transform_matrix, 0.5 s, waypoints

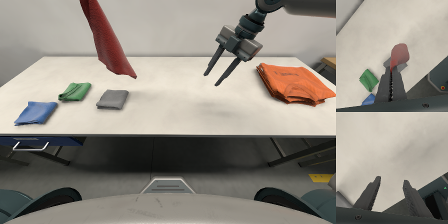R 534 -188 1003, 5 26 -96, -79 -59 -20, 55. L 593 248 1257, 22 1 -97, -60 -78 -14, 3. Base. Head 0 52. Camera 130 0 1288, 61 0 -79, 0 -100 0
right matrix: 0.617 -0.785 0.049 0.534 -0.767 -0.587 0.259 -0.188 -0.174 -0.197 -0.965 1.003; gripper: 0.055
left matrix: 0.765 -0.604 0.223 0.593 -0.621 -0.784 0.008 0.248 0.170 -0.144 -0.975 1.257; gripper: 0.003
base: 0.000 0.000 0.000
head: 0.000 0.907

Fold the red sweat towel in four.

right matrix: 0.443 -0.882 0.158 0.549 -0.811 -0.319 0.490 -0.167 -0.382 -0.345 -0.857 1.015
left matrix: 0.933 -0.286 0.218 0.613 -0.295 -0.956 0.007 0.218 0.206 -0.071 -0.976 1.254; gripper: 0.000
